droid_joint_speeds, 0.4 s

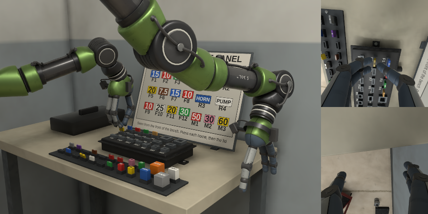R joints 18 38 40 -13 -116 -19, 569 -399 5, 0 0 -100, 100 0 0, 126, tips 0 -75 146, 12 74 147, -12 74 147. L joints -24 6 101 -16 -72 -155, 526 52 83, -2 1 -100, 100 1 -2, 11, tips 0 14 145, 12 -14 147, -12 -14 146. Torso joints 753. Base. Camera -225 -773 376, 73 64 -22, 66 -75 -1

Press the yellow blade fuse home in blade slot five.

[0.00, 0.00, 0.00, 0.00, 0.00, 0.00, 0.00, 0.000, 0.000, 0.000, 0.000, 0.000, 0.000, 0.000, 0.000, 0.000, -0.01, 0.00, 0.00, -0.01, 0.01, 0.01, 0.92, 0.000, 0.000, 0.000, 0.000, 0.000, 0.000, 0.000, 0.000, 0.000, 0.000, 0.000, 0.000, 0.000]
